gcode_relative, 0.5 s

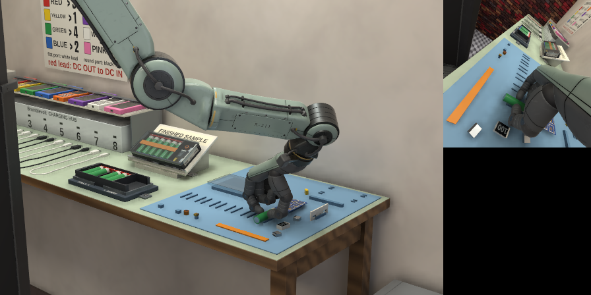R 442 265 5, 0 0 -100, -86 51 0, 4, tips 23 39 128, 24 71 130, 8 52 86, -13 49 77. Camera 739 -1201 596, -25 93 -28, 96 26 0

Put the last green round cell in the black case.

G91 G1 X-21.4 Y6.9 Z32.6 A0.3 B0.0 C0.0 S0.0
M100 (thumb) 0.3 1.5 -0.8
M100 (index) 1.0 -0.9 -0.2
M100 (middle) 0.1 0.2 -6.6
M100 (ring) 0.0 0.6 -4.7
